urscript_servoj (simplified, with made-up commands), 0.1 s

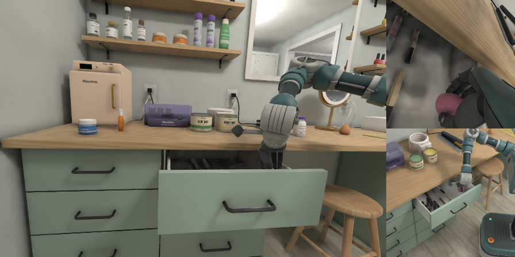R joints 109 8 -119 109 -85 98 -25, 421 -20 688, -15 -7 -99, 42 -91 0, 35, tips 15 22 124, 21 71 125, 4 73 125, -12 67 122, -27 69 109. Torso joints 436. Camera 304 557 915, 59 -79 -16, -80 -60 5
servoj([1.9075, 0.1468, -2.0750, 1.8988, -1.4779, 1.7069, -0.4294])
rq_move(162)
set_thumb([0.015, 0.022, 0.124])
set_index([0.021, 0.071, 0.125])
set_middle([0.004, 0.073, 0.125])
set_ring([-0.012, 0.067, 0.122])
set_little([-0.027, 0.069, 0.109])
set_torso([0.436])

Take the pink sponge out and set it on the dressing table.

servoj([1.9378, 0.1537, -2.0461, 1.9045, -1.4441, 1.7330, -0.4428])
rq_move(170)
set_thumb([0.015, 0.024, 0.123])
set_index([0.021, 0.069, 0.125])
set_middle([0.004, 0.072, 0.124])
